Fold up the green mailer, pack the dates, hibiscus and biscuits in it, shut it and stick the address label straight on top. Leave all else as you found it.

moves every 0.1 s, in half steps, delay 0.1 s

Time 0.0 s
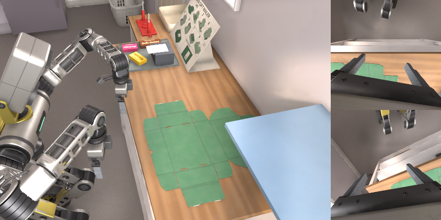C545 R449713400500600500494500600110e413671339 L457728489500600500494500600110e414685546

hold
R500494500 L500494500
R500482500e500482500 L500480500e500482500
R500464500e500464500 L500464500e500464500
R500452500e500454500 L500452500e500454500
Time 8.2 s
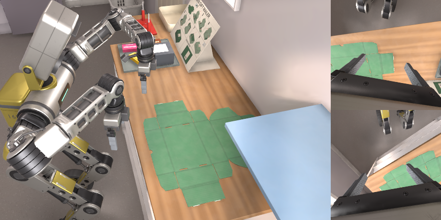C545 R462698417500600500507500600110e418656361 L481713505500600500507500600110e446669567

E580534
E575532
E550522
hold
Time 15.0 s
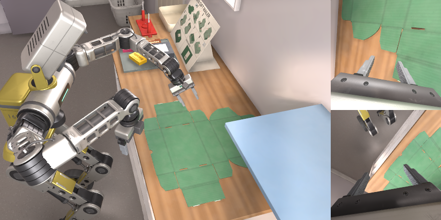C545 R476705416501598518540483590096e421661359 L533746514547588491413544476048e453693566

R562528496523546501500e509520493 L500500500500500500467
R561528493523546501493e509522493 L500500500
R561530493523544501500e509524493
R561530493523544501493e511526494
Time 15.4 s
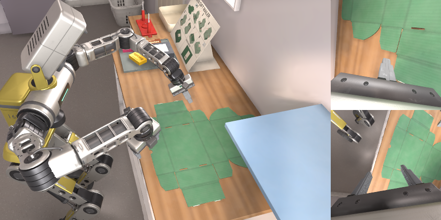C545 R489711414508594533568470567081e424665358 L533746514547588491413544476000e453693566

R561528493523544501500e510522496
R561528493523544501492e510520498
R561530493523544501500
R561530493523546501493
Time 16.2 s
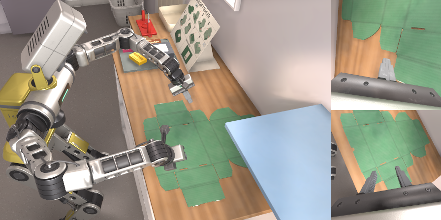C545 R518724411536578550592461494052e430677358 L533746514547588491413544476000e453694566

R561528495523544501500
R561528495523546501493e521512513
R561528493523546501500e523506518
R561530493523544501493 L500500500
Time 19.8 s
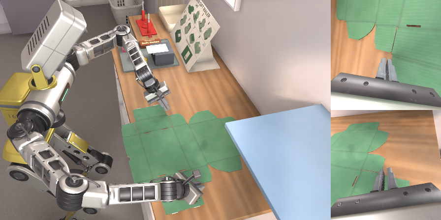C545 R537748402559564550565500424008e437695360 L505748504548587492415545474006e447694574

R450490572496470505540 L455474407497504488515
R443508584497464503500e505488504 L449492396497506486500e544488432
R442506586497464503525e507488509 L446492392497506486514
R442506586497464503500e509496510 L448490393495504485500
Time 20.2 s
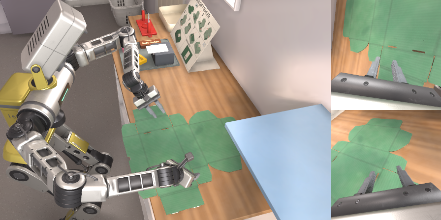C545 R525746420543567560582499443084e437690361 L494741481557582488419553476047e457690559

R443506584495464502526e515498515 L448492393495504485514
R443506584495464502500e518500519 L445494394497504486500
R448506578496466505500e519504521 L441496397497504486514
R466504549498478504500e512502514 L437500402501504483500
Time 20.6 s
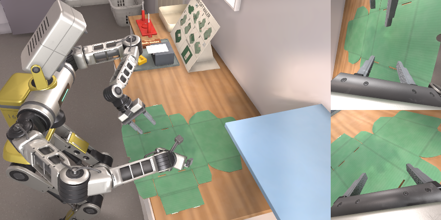C545 R513747438524571567594500466110e441690364 L482740459565575485424561477075e465689536

R487502516 L432506408503502484510
R497502501 L435520423504500484500
L444536442504500486500e490508396
L468554473e490502437
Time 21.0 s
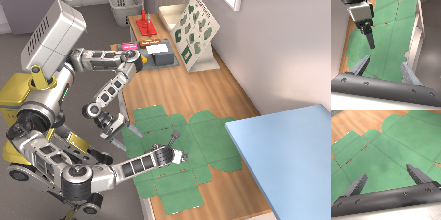C545 R512747440522571567595500469110e441690365 L468744442573567486432570479085e465690509

L493562501e496510479
L520558515
L535544515
L527524509
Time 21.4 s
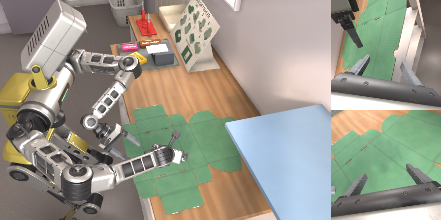C545 R512747440522571567595500469110e441690365 L470755443574566487433571479085e465692507

L509508504
hold
hold
R500520496 L512500497
R500540489 L522500494500498500500
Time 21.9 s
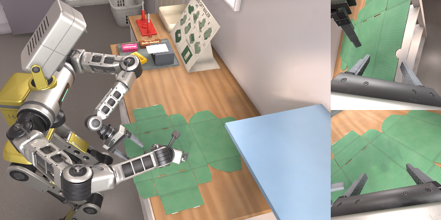C545 R512747440522571567595500469110e441690365 L472757444574566486432571479085e465694509

R500542485 L523494497
R498530484 L515486500500498500494
R496516490 L506476502
L502472501500500500491
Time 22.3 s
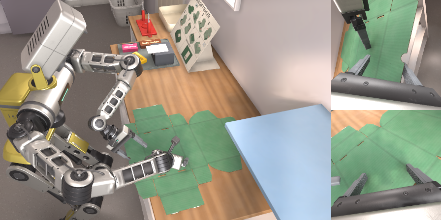C545 R512753438522570568595500469110e440694364 L476755443574566487433571478080e465692511

L502470501
L504470500500500500484
L506474500
L508480501500500500484
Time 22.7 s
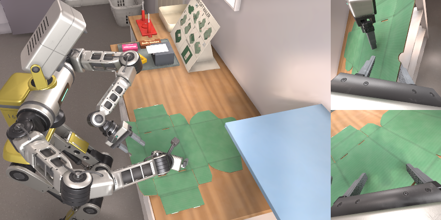C545 R511753437522570568595500469110e440694364 L476749443574566487433571479056e465689512

L498496499
L491508496
L491510496
hold
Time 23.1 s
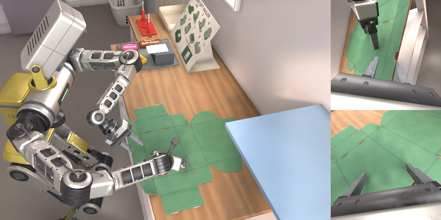C545 R511753437522570568595500469110e440694364 L475748443574566487433571479040e465689511

hold
L500500500500500500480
hold
hold
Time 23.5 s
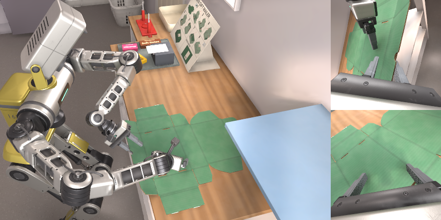C545 R511753437522570568595500469110e440694364 L475749443574566487433571479022e465689511

hold
L504500500499500502479
hold
hold
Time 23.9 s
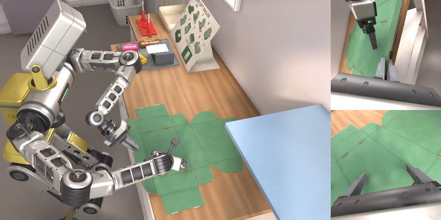C545 R511753437522570568595500469110e440694364 L475748443574566487433571479003e465689511

hold
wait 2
R502478479
R503444458 L500504500
R492428436 L495504511500508506500
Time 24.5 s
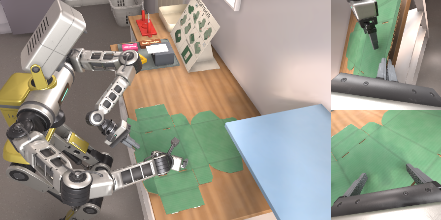C545 R512750434522570568595500469110e438692362 L476748443574566488433572479003e465689511

R473444421 L489502526500518511500
R466454412e441478454 L489502532498524514500
R467460414e444486459 L489500532500524515500
R480472424507506505500e459502469 L487500531501524513500
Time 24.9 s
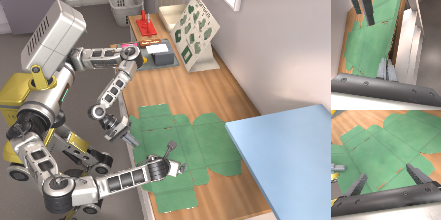C545 R507739419522571567595500469110e430688354 L474748447570569479428568486003e466687520

R496486438514512508500e472514479 L486500533501524513500
R508498456521516513500e487516490 L488500534501524513500
R517508470526520515500 L490500533501522513500
R523514477530524517500 L489500532501522513500
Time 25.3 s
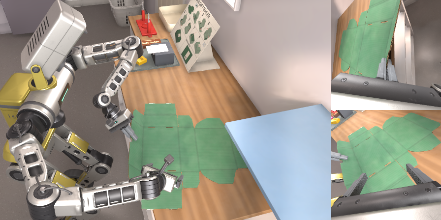C545 R505735406524565572592508462110e423690349 L472747454559574467422563499003e465685536

R526516479530526517500 L489500532503522514500
R526516479530526517500 L489498532501524513500
R526516480527522514500 L489498530502522512500
R516510487516514509500 L493500517501514507500
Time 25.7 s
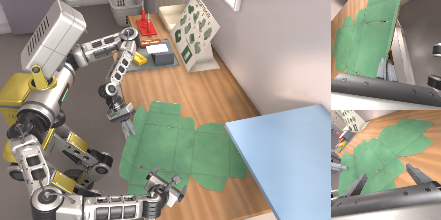C545 R511739400531550581580532449110e424697349 L469746462545578457418555515003e458683555

L498502506
R500500500
R500502500500500500500
hold
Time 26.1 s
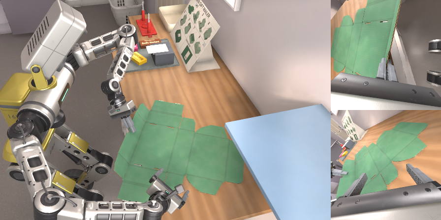C545 R512740399533547582577536448110e424698350 L468746464543579456418554518003e458683556

L500500500
L499494502497500503500
R502500501500498500500 L500484504490500502500e487494521
R504498502 L500480504488500502500
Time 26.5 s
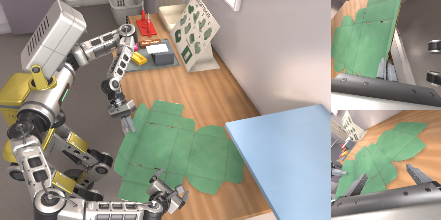C545 R512740399533547582578536448110e424698350 L468745464542578454418554517003e457683558

R505502504 L500480504488500502500
R506514518 L501480503487500501500
R506526533 L501482503487500501500
R504532541 L501490503
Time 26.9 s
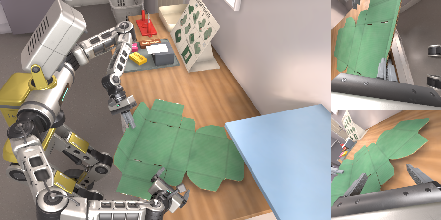C545 R514742403532547582578536448110e426699351 L469740465543574448418556512003e454683564

R505532544
R508522547
R511510550
R512502553
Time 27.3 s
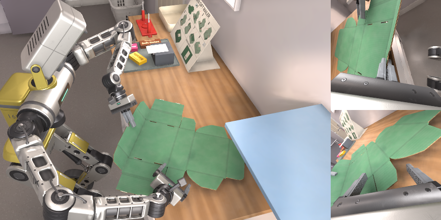C545 R515747412532547582578536448110e428701353 L469740465543573447418556512003e453683564

R509502550501498498500
R503504529497492488500e509496508 L499508497502500501500
R496506509490486476497e504502502 L498516495506500500500
R493504501488482471500e495508496 L496522494511502500500
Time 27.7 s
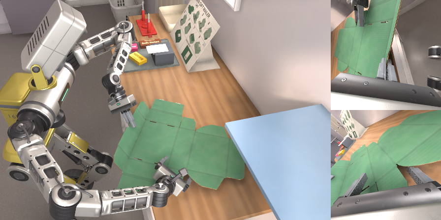C545 R516748420532547582582530451109e432701356 L469741465543574448418556512003e454683564

R491504501489482469500 L498522495513502499500
R490502502489482469500 L498520495512502498500
R491500501489482469497 L498518495511502500500
R490500502488480471500 L499514497
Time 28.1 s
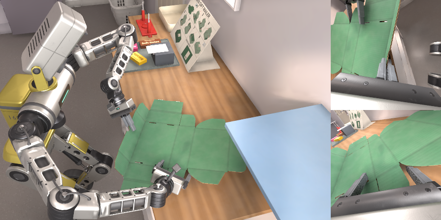C545 R514749420532547583592504462104e430704354 L468746464545577455419556516003e457684557

R488498502490480472500 L499506497504504502500
R487492505490480472500
R485494505488478471500
R484494502487476469500
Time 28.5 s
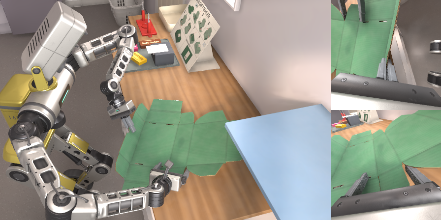C545 R512747420530547583595483475104e429705353 L468746464545578456419556516003e458684556

R484494502489476469500
R481494503489476469500e493496495
R479494508489476469500
R476494510489476469500
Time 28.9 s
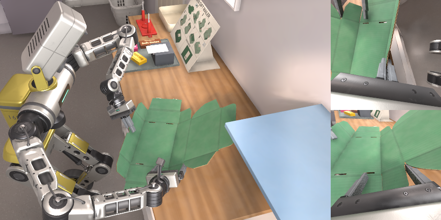C545 R509745420527546584592462491104e427704352 L468746464544578456418555516003e458684556

R475498509489476469500
R469500511487474469500
R466502514487472469495
R460506518485472470500
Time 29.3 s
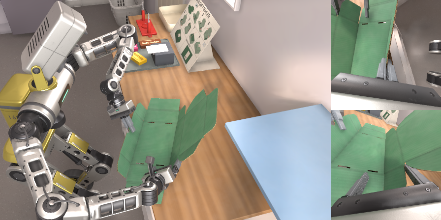C545 R504743421528545585581442504097e423705349 L468746464544578456418555516003e458684556

R458506521485472470488
R456512523485472470500
R463510517485474470482
R462518519485474470500
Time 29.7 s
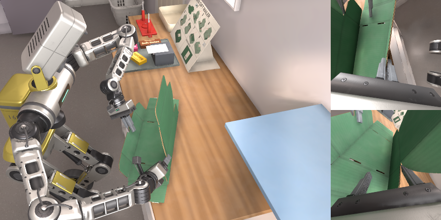C545 R498744423527545585566427517070e419706347 L468746464544578456418555516004e457684556

R466518518488478473471
R474516515492484483500
hold
R493504512
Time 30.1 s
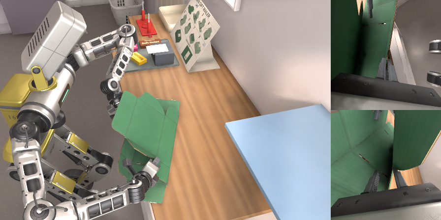C545 R493746424526546585551419529038e415707346 L468746464544578456418555516003e457684557

R495502513498496504520
R502498510502500510500
R510492507504504517529
R520492504506510526500e524484510
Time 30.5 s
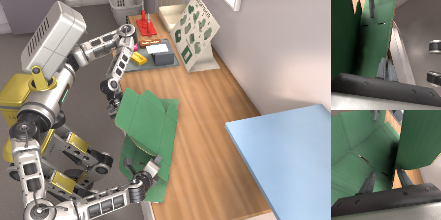C545 R495744423526545586556421524071e416707346 L468746464544578456418555516004e457684557

R523504503504510532524e529486514
R530502502505514535500
R529512497502514536512
R534506492505518535500
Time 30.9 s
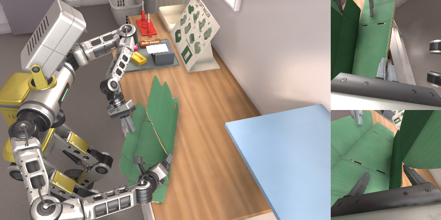C545 R500743422524545586574434514102e420705348 L468746464544578456418555516004e458683556

R532504485506520533500
R524498475505520528500
R512490466505518524500
R498474443506514518500
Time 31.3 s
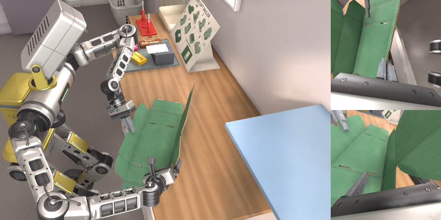C545 R505743417525547585589454499103e424704350 L468746463544578455419556518003e458684556

R488462425503510512500
R485462418501506507500
R489470424500504506496
R502492444497510518500
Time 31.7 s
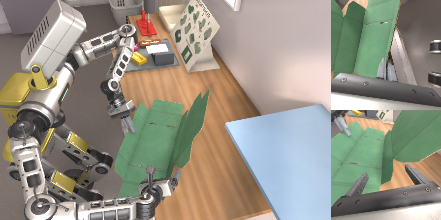C545 R503736401527548584592461493102e417701346 L468746463544578455419556518003e458684557

R515514469496518531465e517484507
R526528485495520537500
R531534487495520537463
R531536487493522536500
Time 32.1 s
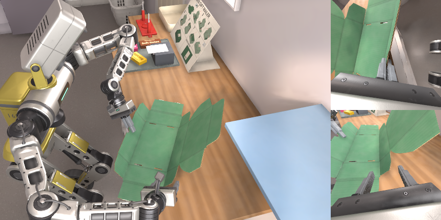C545 R507741396524557579597485481037e423699349 L468746463544577454419556518003e458683557

R529532488494520534463
R517520492497512523500
hold
hold
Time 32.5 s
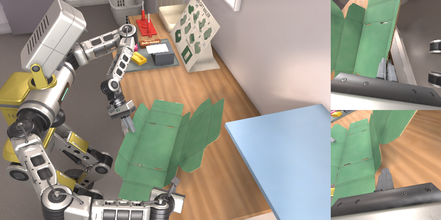C545 R511745394522563575596500472000e428699353 L468746463544578454419556518003e458683557

hold
hold
R513512521498500499500
R527524540
R534530549497500501500
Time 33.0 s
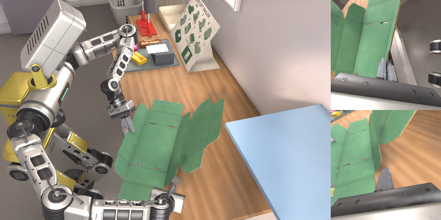C545 R512746395522563575596500472000e429699353 L468746463544578455419556518003e458683556

R526524546497498501500
R499502532498496499500
R471478518500494500500
R457466508e466474468 L502500501504498506500
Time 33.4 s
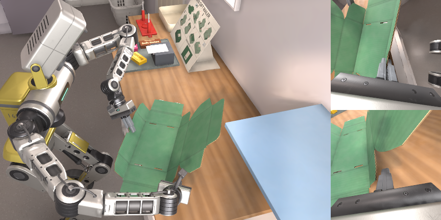C545 R516749405520564574597500474000e433700356 L468746464544578454419556518003e458683557

R457468508500502500500 L504500500505500513500
R461470514500512500500 L507500499506500518500
R466470525500518500500 L505498498506498518500
R472474536500520500500 L504498500506498516500
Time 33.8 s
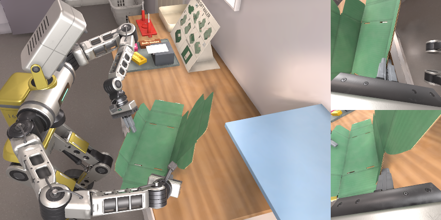C545 R507742408524564573595500469000e424695350 L469746463536582456414548519003e457681557

R478476541500522500500 L507498499505500515500
R487482547500522500500 L507500499505500515500
R494488550502522501500 L505500498505500515500e500488489
R505496550502520501500e509476508 L505500498504500517500
